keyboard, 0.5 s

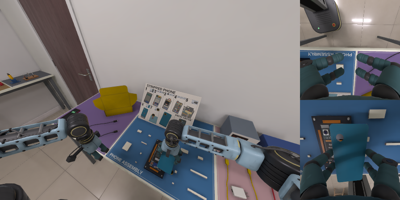R 100 568 248, 0 100 -1, 90 -1 -44, 71, tips 18 -44 131, 19 43 131, -19 43 131, -19 -44 131. L -263 516 237, 0 100 0, -90 0 43, 24, tips 18 20 109, 19 -20 109, -19 -20 109, -19 20 109. Base. Camera 648, 0 61 79, 100 0 0

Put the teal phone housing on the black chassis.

R> a18 f32 w13 x15
